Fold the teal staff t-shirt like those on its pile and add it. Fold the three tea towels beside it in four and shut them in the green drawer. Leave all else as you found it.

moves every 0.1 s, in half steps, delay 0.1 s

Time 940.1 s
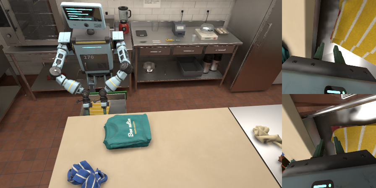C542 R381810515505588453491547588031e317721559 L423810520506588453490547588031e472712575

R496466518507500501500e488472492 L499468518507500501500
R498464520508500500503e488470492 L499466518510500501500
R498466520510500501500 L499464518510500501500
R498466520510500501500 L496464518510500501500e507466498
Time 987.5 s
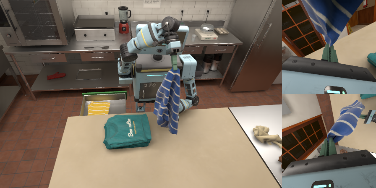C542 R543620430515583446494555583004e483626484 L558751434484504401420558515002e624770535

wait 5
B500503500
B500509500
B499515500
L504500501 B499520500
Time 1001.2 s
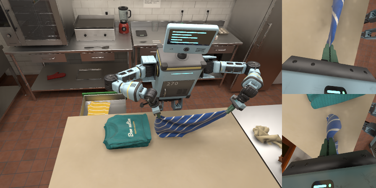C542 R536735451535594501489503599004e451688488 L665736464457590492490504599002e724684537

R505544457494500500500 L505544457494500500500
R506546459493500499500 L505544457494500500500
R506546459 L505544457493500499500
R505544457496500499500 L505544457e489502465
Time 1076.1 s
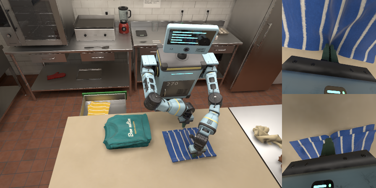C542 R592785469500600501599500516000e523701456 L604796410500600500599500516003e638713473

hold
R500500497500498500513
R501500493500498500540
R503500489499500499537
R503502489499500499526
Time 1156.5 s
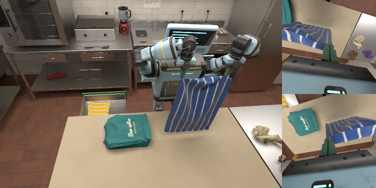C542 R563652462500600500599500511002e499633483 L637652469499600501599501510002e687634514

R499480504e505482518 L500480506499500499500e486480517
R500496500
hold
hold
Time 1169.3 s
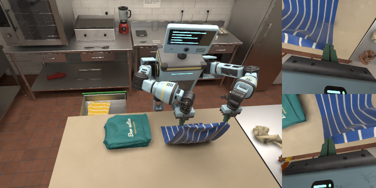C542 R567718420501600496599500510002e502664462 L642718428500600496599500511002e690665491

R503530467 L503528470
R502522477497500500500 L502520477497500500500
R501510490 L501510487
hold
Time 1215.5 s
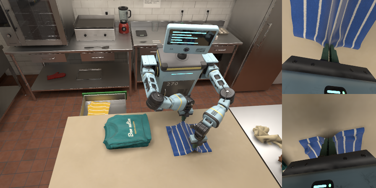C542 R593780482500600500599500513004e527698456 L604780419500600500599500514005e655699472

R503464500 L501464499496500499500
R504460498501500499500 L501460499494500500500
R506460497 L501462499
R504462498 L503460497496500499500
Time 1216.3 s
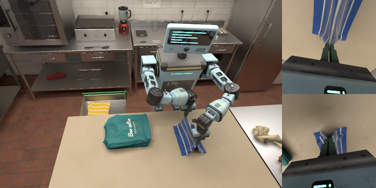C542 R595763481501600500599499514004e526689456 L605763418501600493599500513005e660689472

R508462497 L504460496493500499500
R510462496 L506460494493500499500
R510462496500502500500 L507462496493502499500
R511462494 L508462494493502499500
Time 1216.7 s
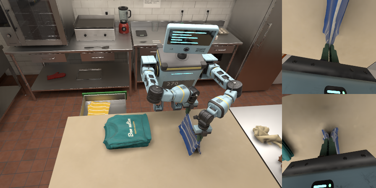C542 R597755481501600500599499514004e526684457 L606755417501599488599500513005e662683473

R511464494 L508464494493500499500
R511464494 L508464494493500499500
R511464494 L508464494493500499500e507472507
R510470496500502500500 L506470494
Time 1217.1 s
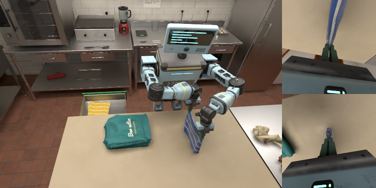C542 R599746479501600500599499513004e527680457 L608746416502598482599500512005e665679475

R508480497 L504480496497502500500
L503490497
hold
hold
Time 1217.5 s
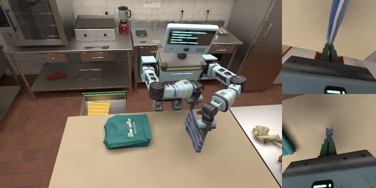C542 R601741479501600500599499512004e528678458 L609741415502598479599500511005e666675476

hold
hold
hold
hold
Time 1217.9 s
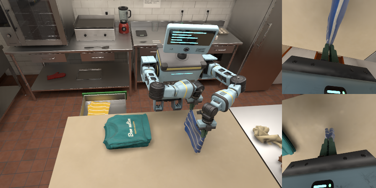C542 R601741479501600500599499512004e528678458 L609741415502598479599500511005e666675476

hold
hold
R500498500
hold
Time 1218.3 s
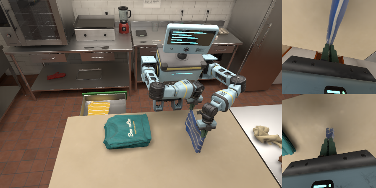C542 R601741479501600500599499512004e528678458 L609741415502598479599500511005e666675476

hold
hold
hold
hold
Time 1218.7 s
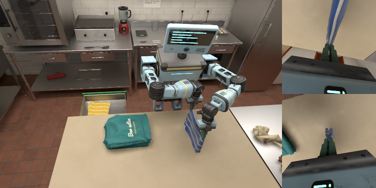C542 R601741479501600500599499512004e528678458 L609741415502598479599500511005e666675476

hold
hold
hold
hold
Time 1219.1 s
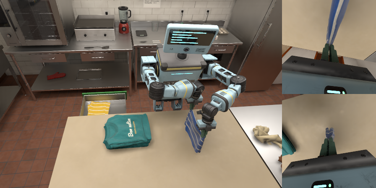C542 R601741479501600500599499512004e528678458 L609741415502598479599500511005e666675476

hold
hold
hold
hold
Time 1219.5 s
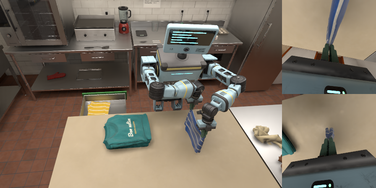C542 R601741479501600500599499512004e528678458 L609741415502598479599500511005e666675476

hold
B498499500
B493497500
R499500501 B485495500
B476492500
B468489500
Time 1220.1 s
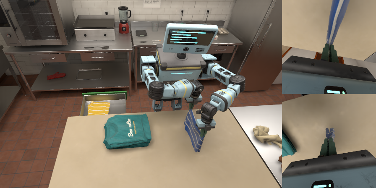C542 R599742482501600501599499512004e525678464 L607742419502598480599500511005e663675482

L497496506 B461487500
B455484500
B450482500
B445481500
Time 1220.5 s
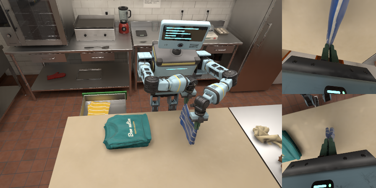C542 R592741497501600500599499512004e519678477 L600742434502598479599500511005e657675495

B442480500
B439479500
B437478500
B435477500
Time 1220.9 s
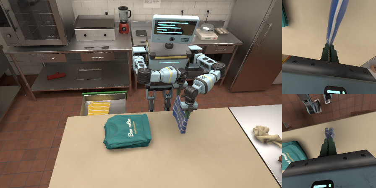C542 R580741522501600500599499512004e507678501 L588741459502598479599500511005e645675519

B435477500
B437478499
B439479499
B442480500
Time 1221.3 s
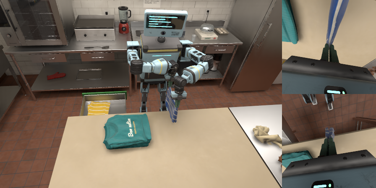C542 R566741550501600500599499512004e493678528 L574741486502598479599500511005e631675546

B446481500
B451483500
B457485500
B464487500
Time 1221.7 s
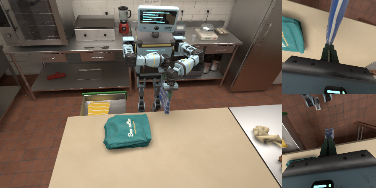C542 R555741573501600500599499512004e482678552 L563741510502598479599500511005e620675570

B471490500
B478493500
B485495500
hold
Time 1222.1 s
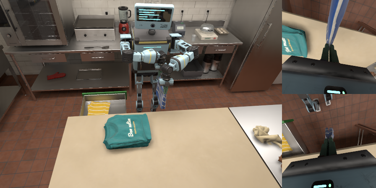C542 R549741586501600500599499512004e476678565 L556741523502598479599500511005e614675583

B498496500
R501502496501500501500 B497491500
B494484500
B491477500
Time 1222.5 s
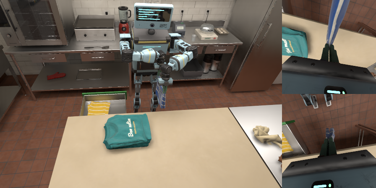C542 R547742587500600501599500512004e473678567 L555742524502598480599501511005e611675585

B488472500
B487469500
B487468500
B488468501
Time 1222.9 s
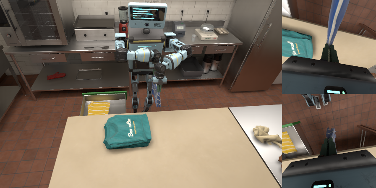C542 R534741591500600501599499512004e461678570 L542741528502598479599500511005e599675588

B489470501
B491475500
B493481500
R504500498 B495488500
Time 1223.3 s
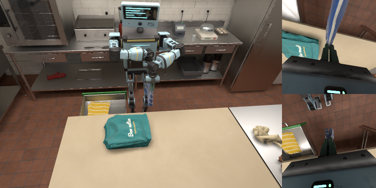C542 R520741594501600501599499512004e448678573 L528741531502598479599500511005e585675591

hold
B500499500
B500497500
B500493500
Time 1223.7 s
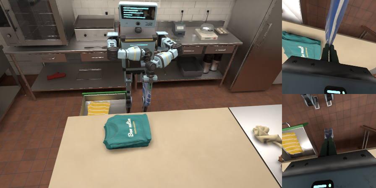C542 R517741595501600501599499512004e444678574 L525741532502598479599500511005e582675592

B500490500
B500487500
B499485500
B499483500
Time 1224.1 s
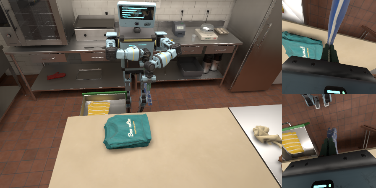C542 R513741595500600501599499512004e440678574 L521741531502598479599500511005e578675592

B500481500
B500478500
B499475500
B499473500
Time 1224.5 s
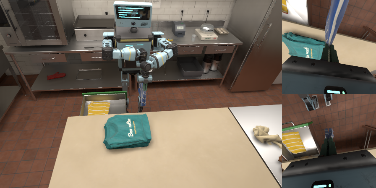C542 R505741594500600501599500512004e432678573 L513741531502598479599500511005e570675591

B500472500
B500470500
B499468500
B499467500
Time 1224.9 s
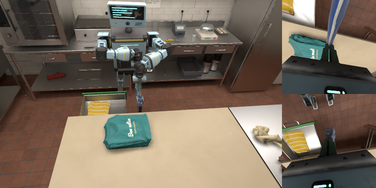C542 R493741593500600501599500512004e419678572 L500741529502598479599500511005e557675590

B499465500
B499464499
B499463499
B500462500
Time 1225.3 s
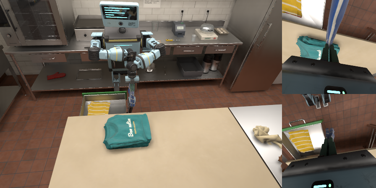C542 R477741591500600501599499512004e404678570 L485741528502598479599500511005e542675588

B500461501
B499461500
B499461500
B499462500
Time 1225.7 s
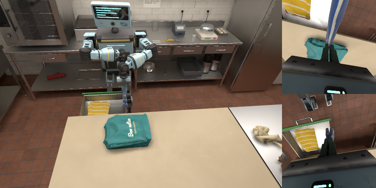C542 R460741589500600501599499512004e387678569 L468741526502598479599500511005e525675587

B499462500
B499461500
B500462500
B500463500
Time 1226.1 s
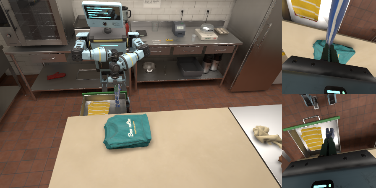C542 R443741588500600501599500512004e370678567 L451741525502598479599500511005e508675585

B499464500
B499465500
B499467500
B499469500
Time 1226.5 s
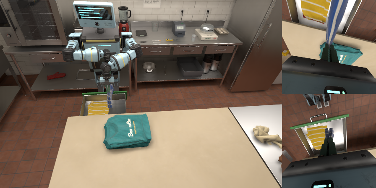C542 R427741586501600501599499512004e354678565 L434741523502598479599500511005e491675583

B499470500
B500472500
B500474500
B500476499
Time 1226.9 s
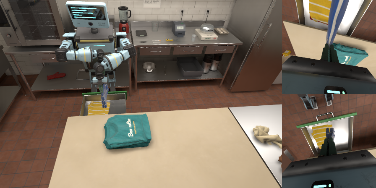C542 R413741585501600501599499512004e340678564 L421741522502598479599500511005e478675582

B499478500
B499481500
B500483500
B500486500
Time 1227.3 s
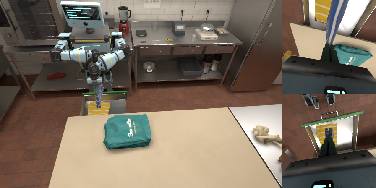C542 R403741584501600501599499512004e331678563 L411741521502598479599500511005e468675581

B500489500
B500491500
B500494500
B500497500
